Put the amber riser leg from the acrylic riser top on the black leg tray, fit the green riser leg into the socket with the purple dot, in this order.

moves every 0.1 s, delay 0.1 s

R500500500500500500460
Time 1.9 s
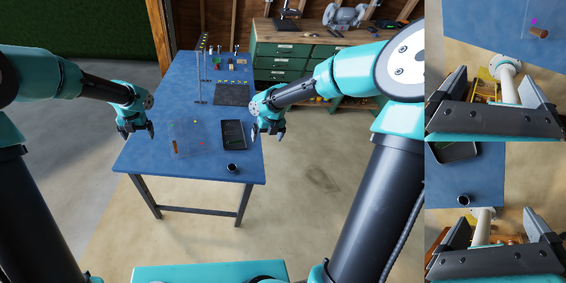C547 R560635383500600500600500505094 L430632383500600500600500504094

R492502501501497501460
R480505504503491503460
R467508507505485504500
R457510509507481505500
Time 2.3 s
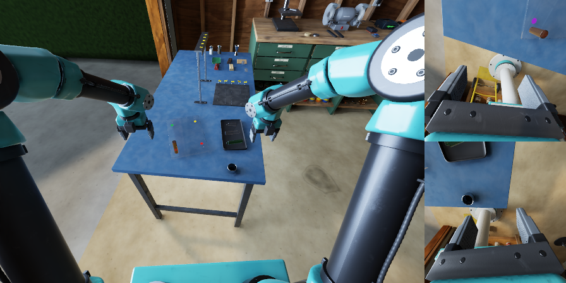C547 R552637385496600503598503517063 L430632383500600500600500504094

R451511509508478506500
R449511509508477507500
R449511510507477507500
R450511510507477507500
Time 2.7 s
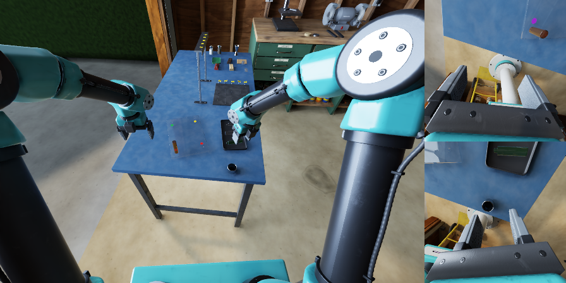C547 R531642389484598511587508549050 L430632383500600500600500504094

R449512509508477507500
R450511509508478507500
R449511509508477507500
R449511508508477507500
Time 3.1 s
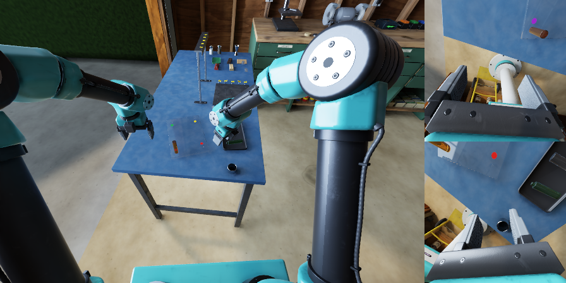C547 R509647393470594514564508577050 L430632383500600500600500504094

R448512508508477507500
R450512508508478507500
R451514508507479507500
R455517507506480506500
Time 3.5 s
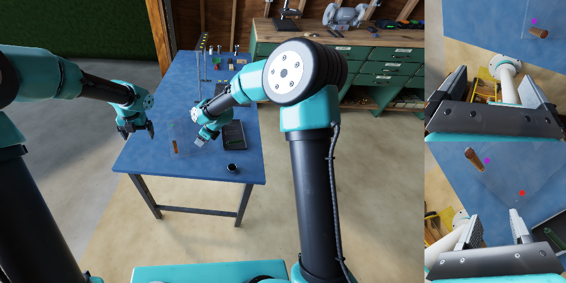C547 R487653396456589513534503594050 L430632383500600500600500504094

R466520505505486504500
R481522503502494502500
R493516502
R499507501500500501500
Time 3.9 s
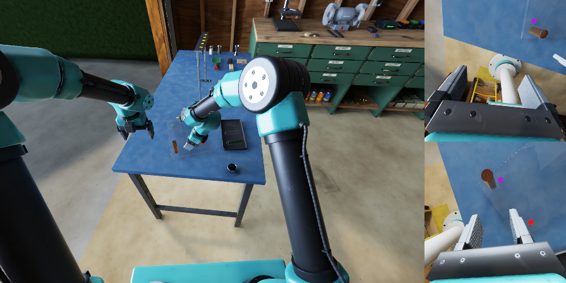C547 R477661398452587510522501598050 L430632383500600500600500504094

hold
R501500500500500500500
hold
R500500500500500500486
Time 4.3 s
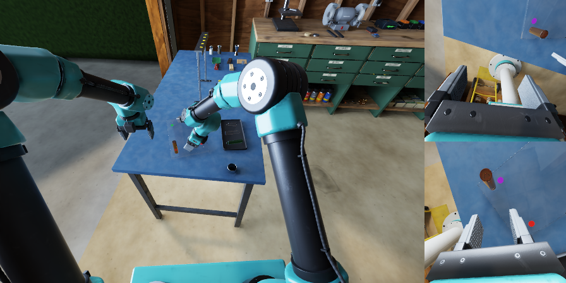C547 R477661398451587510521500598050 L430632383500600500600500504094

R493502501
R481504502
R472507504
R469508505
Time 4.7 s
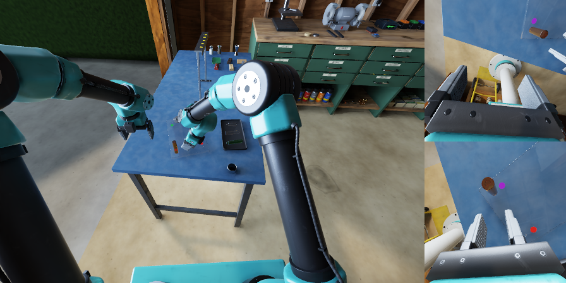C547 R470663399451587510521501598036 L430632383500600500600500504094

R473509505
R481507504
R489505503
hold
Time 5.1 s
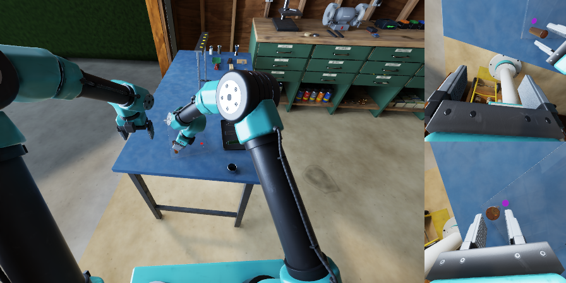C547 R461666400451587510521501598036 L430632383500600500600500504094

R499501500
R500500500500500500464
hold
hold
